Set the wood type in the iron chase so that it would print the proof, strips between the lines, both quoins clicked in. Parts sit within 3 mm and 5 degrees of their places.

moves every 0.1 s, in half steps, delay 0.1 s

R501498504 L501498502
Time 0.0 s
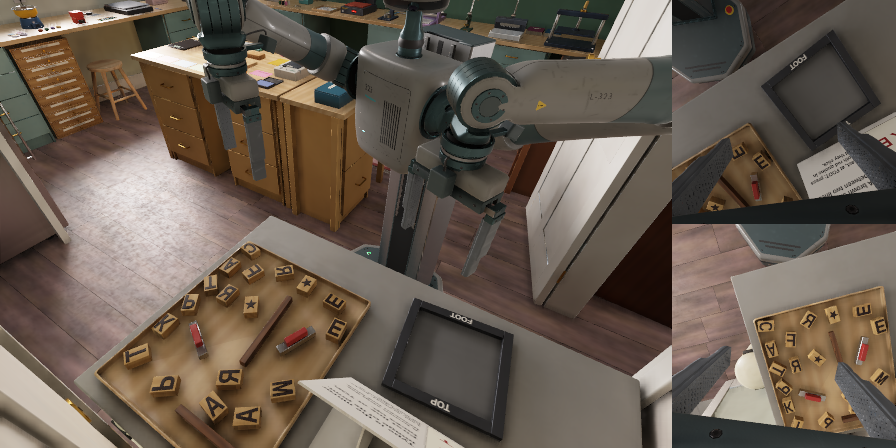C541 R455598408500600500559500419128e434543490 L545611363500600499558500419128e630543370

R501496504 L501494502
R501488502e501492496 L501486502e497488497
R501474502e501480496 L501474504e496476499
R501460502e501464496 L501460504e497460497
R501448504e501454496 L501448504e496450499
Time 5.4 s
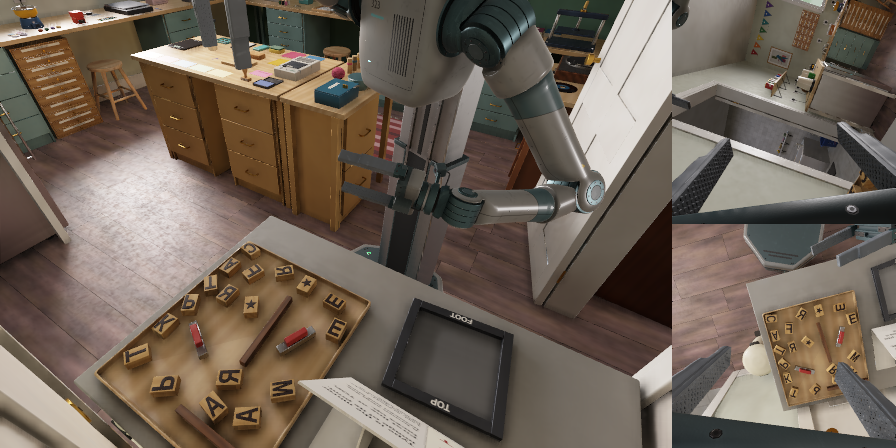C541 R455548408500600500559500419128e434493490 L504613424405489529505586550128e647627436

L489538526542458497500
L494522515525476498500
hold
L501502502
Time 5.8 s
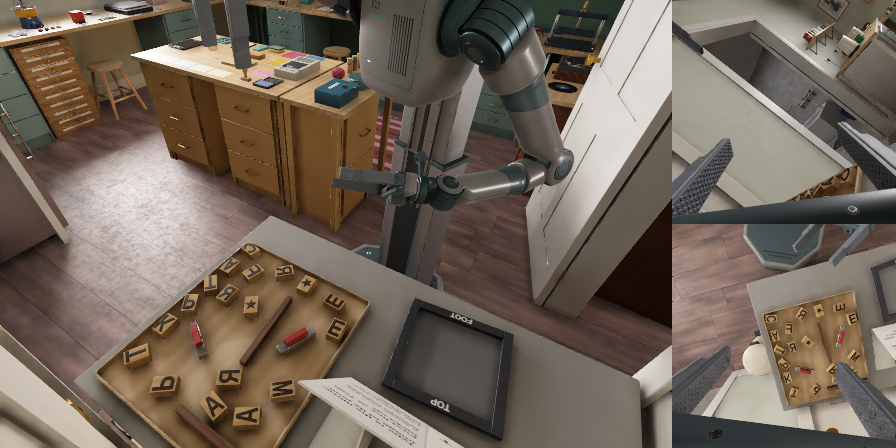C541 R455547409500600500559500419128e434493490 L501620429401485497488569572128e646628465

hold
hold
hold
hold
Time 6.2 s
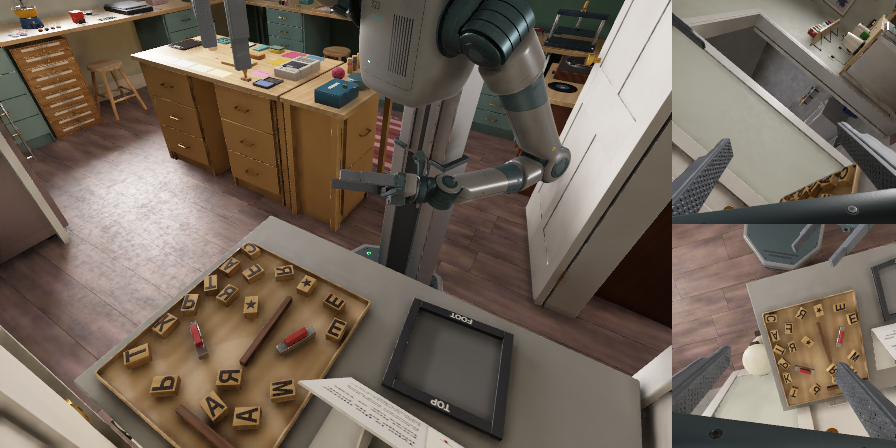C541 R455548408500600500559500419128e434493490 L501620428401485495486567573128e645627467

L501498504
L500496506
hold
hold
hold
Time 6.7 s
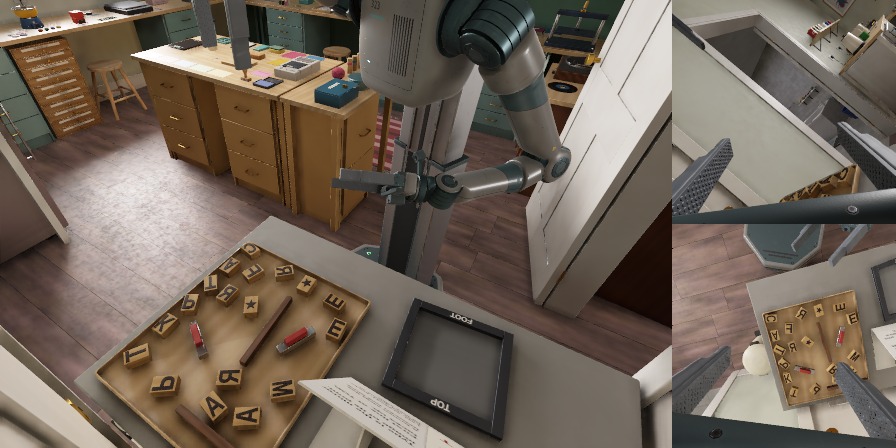C541 R455548408500600500559500419128e434493490 L501620429401485495487567573128e645627467

hold
B500500503
B501500511
B502500521
B503501532
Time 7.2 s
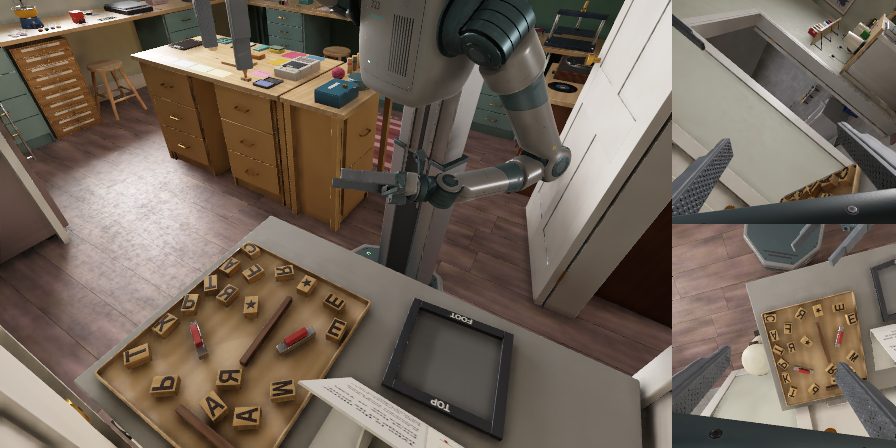C541 R456548407500600500560500420128e434493488 L502620428401485494486568572128e646627468

B504501541
B504501550
B505501558
B506501565
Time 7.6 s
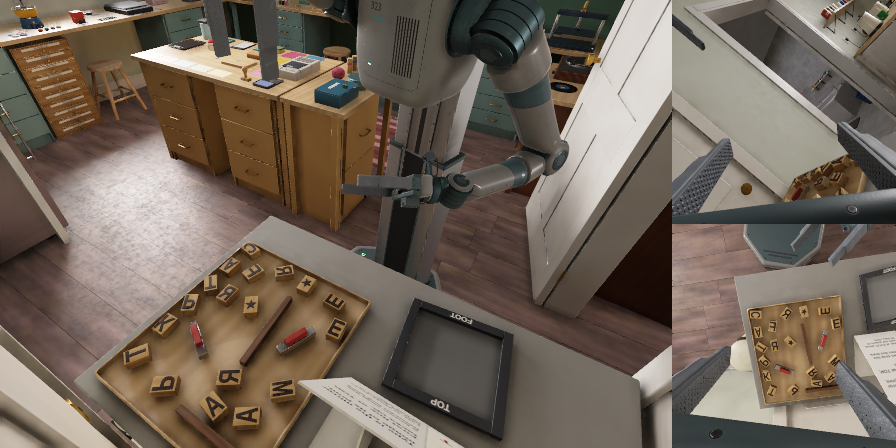C541 R468548394500600500569500427128e436493472 L511620421403485483477567570128e649627477

B506501571
B506502576
B507502579
B508502581
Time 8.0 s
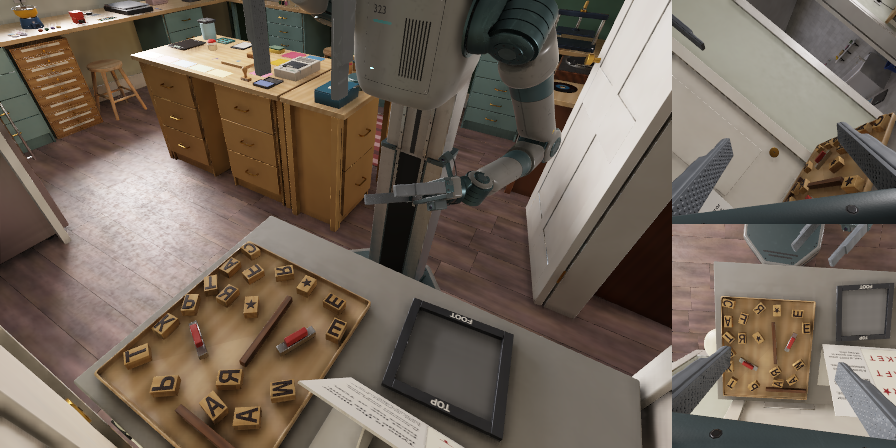C541 R491548376500600500582500443128e445493446 L528620411408485463463568564128e652627495

B507502582
B507502582
B507502580
B507501576
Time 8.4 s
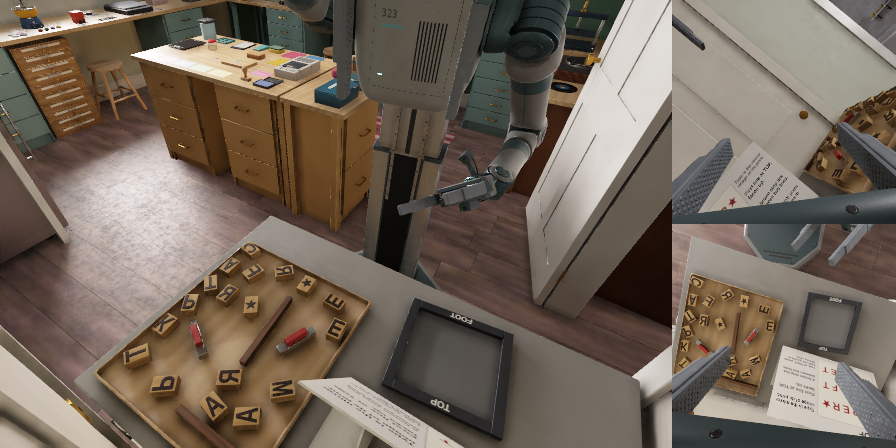C541 R523548361500600500593500464128e461493418 L551620404420485442449567553128e650627515

B506501571
B506501566
B505502560
B504501552
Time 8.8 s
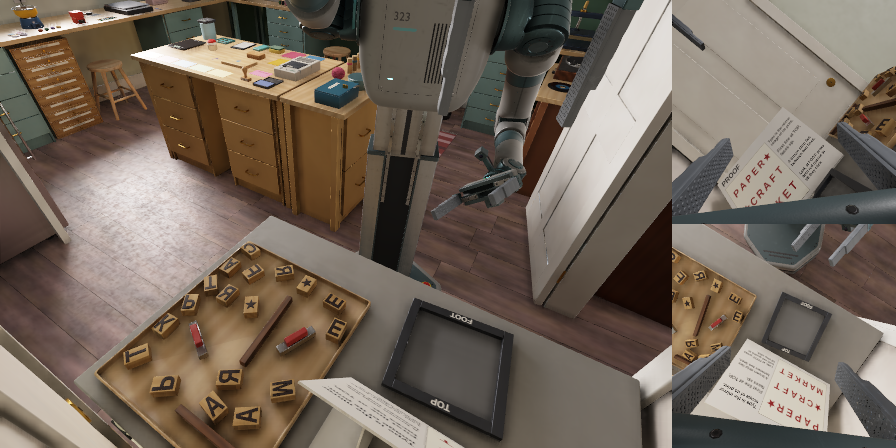C541 R554548355500600500599500485128e481493397 L571620403434485426439568541128e645627532

B504501543
B503500533
B502500523
B501500513
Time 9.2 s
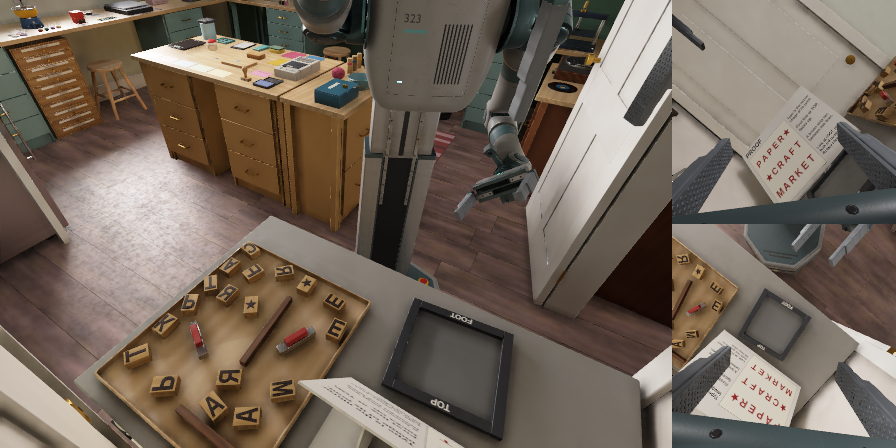C541 R573548355500600500600500498128e495493387 L584620404444485418434567533128e640627542

hold
hold
hold
R480506499500508500500
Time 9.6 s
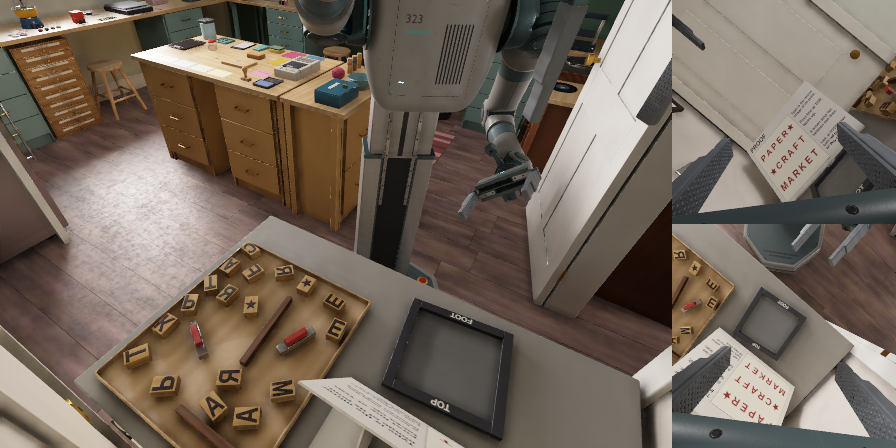C541 R576548355500600500600500501128e498493385 L586620405446485417433568531128e639627544

R460516495500520500500
R425532488500538500500
R395544482500554500500
R369554478500566500500
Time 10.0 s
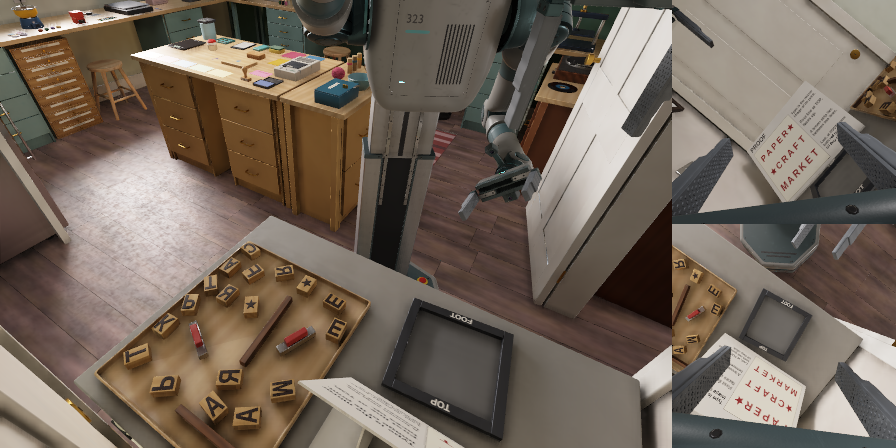C541 R569551353500600500599500488128e493494385 L586620405446485417433567531128e639627544

R358560474500572500500e375518510
R353562475500574500500e376518516
R353564475500576500500e378522521
R353564475500576500500e384526525
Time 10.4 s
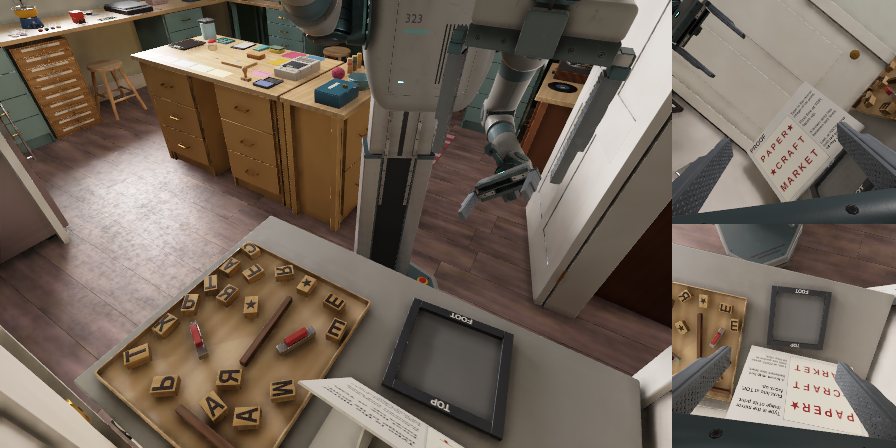C541 R547561349500600500586500449128e473497386 L586620404446485417433568531128e639627544

R354564473500576500500e389530528
R356564474500576500500e394532532
R356564474500576500500e400534533
R354564473500576500500e406536535
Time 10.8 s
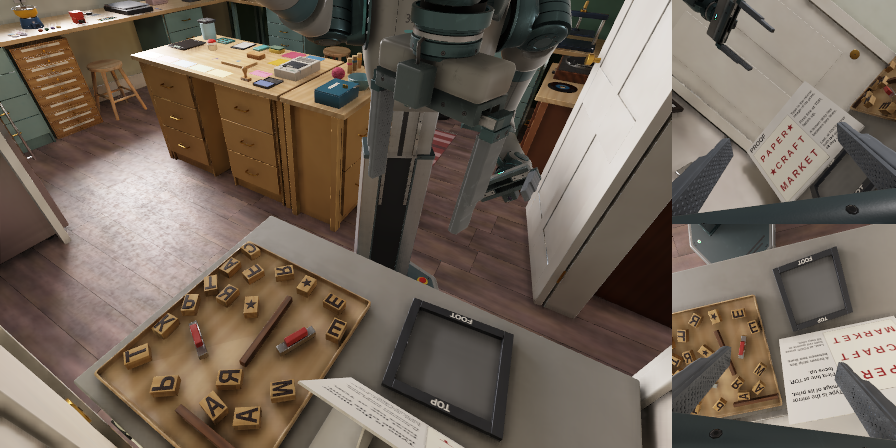C541 R523572344500600500557500418128e454501390 L586620405446485417433568531128e639627544

R354566473500576500500e412536536
R354570473499576502500
R356574474499576502500
R356582474499576502500
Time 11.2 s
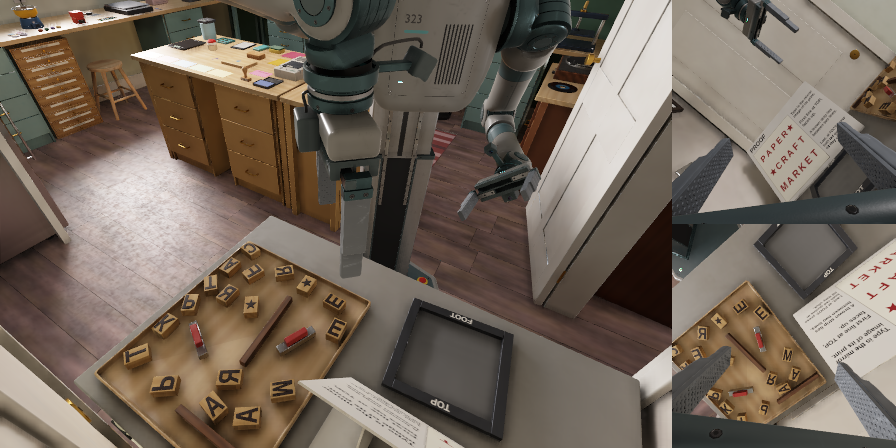C541 R499583339501600500517500401128e439507396 L586620405446485417433568531128e639627544

R356588474500574500500
R360592475500572500500e442550530
R370588476499568502500
R393574482499556502500
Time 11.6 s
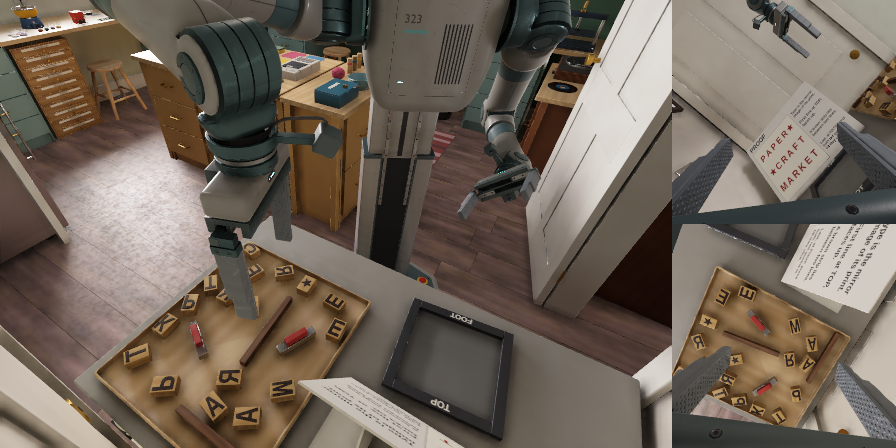C541 R476598334501600501475501403128e427516401 L586620405446485417433568531128e639627544

R421554487499542502500
R454530494498526501500
hold
R496502501
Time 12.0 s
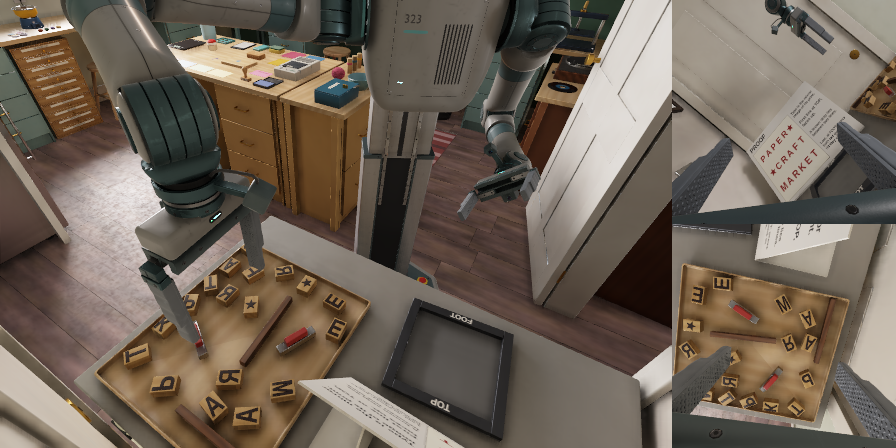C541 R463607331501600500453501412128e422521404 L586620404446485417433568531128e639627544

hold
hold
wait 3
R505494503
hold
